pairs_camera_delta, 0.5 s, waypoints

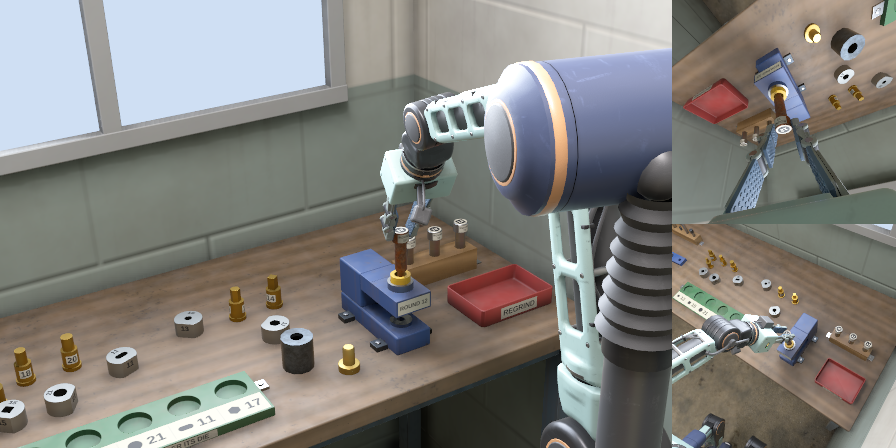R 105 3 1480, -10 51 86, -97 16 -21, 27. Base. Camera 862, -4 -90 -43

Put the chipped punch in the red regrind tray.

position x=+48 y=-50 z=+17 rotation rx=-0.2 ry=-10.1 rz=-28.7 grip=-18 | base forward=+0 left=+0 turn_left=+0.0
